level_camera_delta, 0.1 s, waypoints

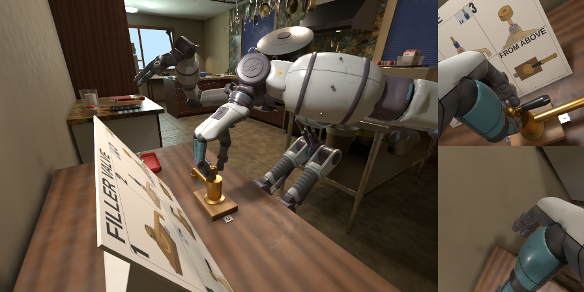R -326 42 941, -24 36 -90, -80 44 40, 119, tips 21 -14 152, 30 130 154, 6 130 155. L -16 253 460, 1 100 0, 79 -1 61, 16, tips 22 -39 153, 34 -75 154, 9 -75 155. Camera 375, 0 39 92, 100 1 0

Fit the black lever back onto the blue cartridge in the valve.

R500500500500499500500t500500500 L507461491500500500507t500505500i500494500m500494499
